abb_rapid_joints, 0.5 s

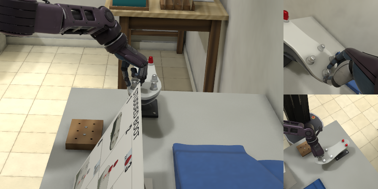R joints 93 41 -106 97 -126 58 -110, 585 -141 967, 0 0 -100, 100 0 0, 11, tips 11 23 105, 15 54 105, 5 38 59, -8 34 53, -18 33 48. Torso joints 696. Base. Camera 583 -1344 1499, 2 90 -43, 100 0 4
MoveAbsJ [92.5,41.2,-106.0,97.1,-125.8,58.2,-109.7], vmax, fine, tool0;
g_MoveTo 10.5;
Set_thumb [10.8,22.8,104.7];
Set_index [15.3,53.8,105.4];
Set_middle [5.1,37.9,58.5];
Set_ring [-8.0,33.5,53.2];
Set_little [-17.9,33.3,48.2];
Set_torso [696.2];
Set_base [0.0,0.0,0.0];

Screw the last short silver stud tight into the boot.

g_MoveTo 0.1;
Set_thumb [11.4,41.3,102.8];
Set_index [17.4,35.2,101.4];
Set_middle [5.1,37.9,57.6];
Set_little [-17.7,33.3,48.3];
